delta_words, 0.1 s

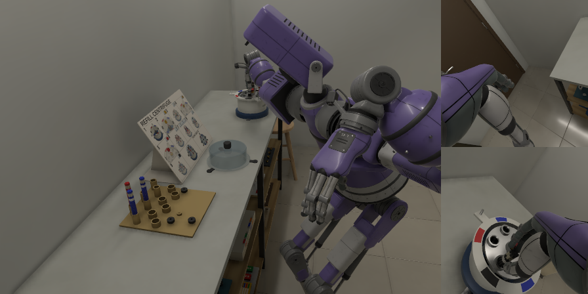R 121 560 1809, 1 100 3, 1 -3 100, 26, tips 15 26 125, 24 68 125, 7 67 125, -10 41 63. L 175 391 525, 0 100 0, 75 0 66, 96, tips 15 12 123, 21 -106 124, 4 -106 125, -13 -107 122. Base. Camera 731, -3 45 89, 100 7 0

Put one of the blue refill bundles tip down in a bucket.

R left 3 up 29 near 5 tipaway 0 open 1t500500500i499500500m500500500r500499503
